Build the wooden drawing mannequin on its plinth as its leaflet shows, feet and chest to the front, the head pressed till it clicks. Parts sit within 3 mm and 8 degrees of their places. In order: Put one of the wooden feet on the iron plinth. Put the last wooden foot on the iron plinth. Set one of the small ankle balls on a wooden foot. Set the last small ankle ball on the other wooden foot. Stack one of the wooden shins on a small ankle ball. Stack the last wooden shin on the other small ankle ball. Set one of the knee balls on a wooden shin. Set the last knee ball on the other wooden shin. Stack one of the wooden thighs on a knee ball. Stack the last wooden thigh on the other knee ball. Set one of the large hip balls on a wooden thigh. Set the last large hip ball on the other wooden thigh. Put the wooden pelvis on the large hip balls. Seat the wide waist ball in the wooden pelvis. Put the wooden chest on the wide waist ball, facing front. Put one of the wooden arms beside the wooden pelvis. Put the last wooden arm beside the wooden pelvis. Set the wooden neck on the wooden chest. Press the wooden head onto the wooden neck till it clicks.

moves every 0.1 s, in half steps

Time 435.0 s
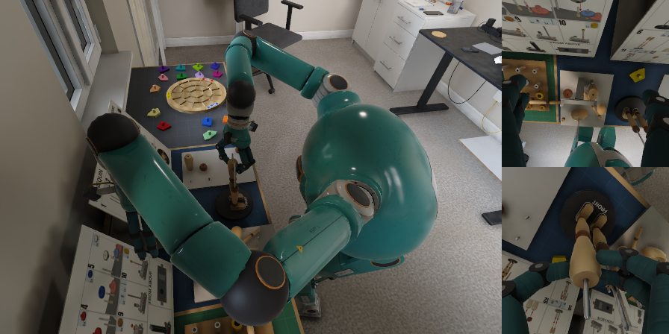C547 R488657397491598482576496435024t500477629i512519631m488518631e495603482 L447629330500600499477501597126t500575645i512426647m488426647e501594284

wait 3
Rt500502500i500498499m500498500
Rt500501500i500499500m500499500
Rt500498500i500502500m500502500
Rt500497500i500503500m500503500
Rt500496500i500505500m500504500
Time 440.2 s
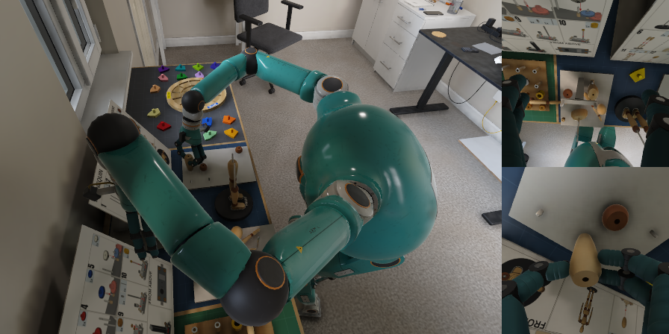C547 R446687432485597482577500436026t500476630i512520631m488518632e501626501 L447629330500600499477501597126t500575645i512426647m488426647e501594284

Rt500503498i500498499m500499499
Ri500498499m500500499
Rt500505499i500496499m500498499
hold
Rm500497499
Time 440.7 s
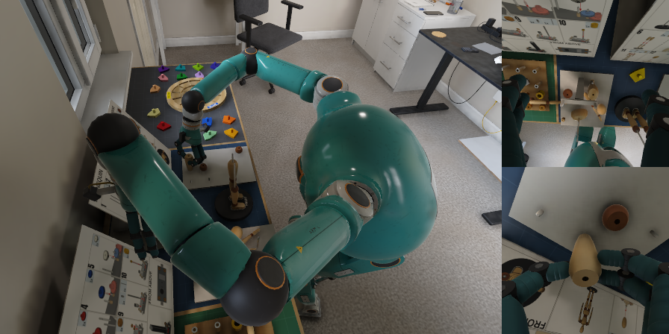C547 R446687432485597482577500436025t500477629i512520631m488518631e501626501 L447629330500600499477501597126t500575645i512426647m488426647e501594284

hold
hold
R500494500
R500486500e503486501
R500474500
R501462497
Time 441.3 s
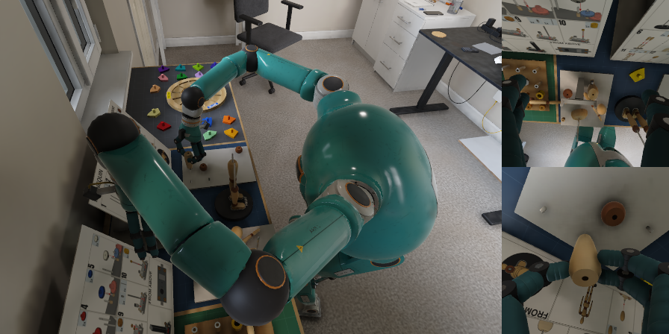C547 R446683432484597482577500436024t500477630i512520631m488518631e501623501 L447629330500600499477501597126t500575645i512426647m488426647e501593284

R510444491
R520424479
R536410461500496500500
R549402446502494499500e494444475 Le502500499
R559404436503492497500e491442465
